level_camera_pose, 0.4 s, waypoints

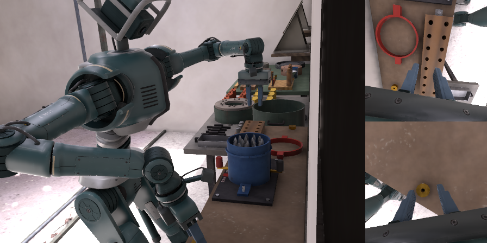R -11 501 712, 32 94 13, 40 -1 -91, 44. L 243 369 1333, 0 100 1, -90 0 44, 30. Base. Camera 540, -3 30 95, 100 8 0
R497625428532594513540499409044 L561592583500600501410500544030 B500500500

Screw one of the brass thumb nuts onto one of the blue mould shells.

R497628430
